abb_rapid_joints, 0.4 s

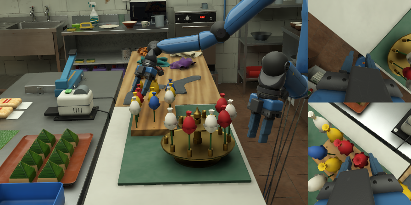R joints 7 41 42 32 -66 -66, 734 -190 147, 37 44 -82, 77 -64 0, 54. L joints 52 1 122 6 -110 -19, 333 502 218, 21 12 -97, 50 -87 0, 38. Torso joints 842. Base. Camera 605 1625 738, 3 -94 -34, -100 -2 -4
T_ROB_R: MoveAbsJ [7.3,41.1,41.6,32.1,-65.9,-66.3], vmax, fine, tool0;
T_ROB_R: g_MoveTo 54.2;
T_ROB_L: MoveAbsJ [51.6,1.1,121.7,5.6,-109.5,-19.2], vmax, fine, tool0;
T_ROB_L: g_MoveTo 37.5;
Set_torso [841.8];
Set_base [0.0,0.0,0.0];

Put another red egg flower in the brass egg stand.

T_ROB_R: MoveAbsJ [7.2,43.0,34.8,33.4,-61.7,-69.3], vmax, fine, tool0;
T_ROB_R: g_MoveTo 45.1;
Set_base [0.1,0.1,0.0];
